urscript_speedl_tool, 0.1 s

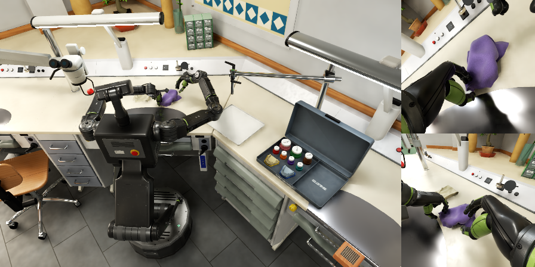R -221 1111 1533, -56 81 -16, -41 -11 91, 29, tips 15 25 124, 24 69 125, 7 69 125, -10 41 66, -22 39 59. L -374 1208 1516, 0 100 2, 2 2 -100, 29, tips 15 -25 124, 24 -69 125, 6 -69 125, -10 -40 66, -22 -39 59. Base. Camera 1235, -4 71 70, 100 6 0

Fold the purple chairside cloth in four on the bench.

speedl(in_tool([0.000, 0.000, 0.000, 0.00, 0.00, 0.00]), a=5) # right
rq_move(177) # right
set_thumb([0.000, 0.000, 0.000]) # right
set_index([0.000, 0.000, 0.000]) # right
set_middle([0.000, 0.000, 0.000]) # right
set_ring([0.000, 0.000, 0.000]) # right
set_little([0.000, 0.000, 0.000]) # right
speedl(in_tool([-0.001, 0.004, 0.028, 0.00, 0.00, 0.00]), a=5) # left
rq_move(177) # left
set_thumb([0.000, 0.000, 0.000]) # left
set_index([0.000, 0.000, 0.000]) # left
set_middle([0.000, 0.000, 0.000]) # left
set_ring([0.000, 0.000, 0.000]) # left
set_little([0.000, 0.000, 0.000]) # left
set_base([0.000, 0.000, 0.00])
